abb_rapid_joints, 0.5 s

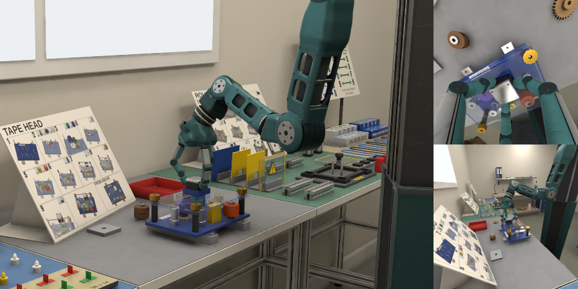R joints 46 6 105 28 -82 137, 379 -237 966, 0 0 -100, -100 0 0, 43, tips 0 -29 152, 21 12 151, -31 18 153. Torso joints 835. Base. Camera 201 1552 1401, 7 -98 -19, -100 -8 3
MoveAbsJ [46.0,6.1,105.3,27.7,-82.1,137.5], vmax, fine, tool0;
g_MoveTo 43.0;
Set_thumb [0.0,-29.4,151.7];
Set_index [21.1,12.2,151.0];
Set_middle [-30.9,17.8,153.0];
Set_torso [834.8];
Set_base [0.0,0.0,0.0];

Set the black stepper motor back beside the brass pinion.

MoveAbsJ [46.0,6.3,105.3,27.8,-82.2,137.5], vmax, fine, tool0;
g_MoveTo 66.5;
Set_thumb [0.0,-39.7,152.2];
Set_index [34.1,19.8,151.9];
Set_middle [-39.3,22.4,152.5];
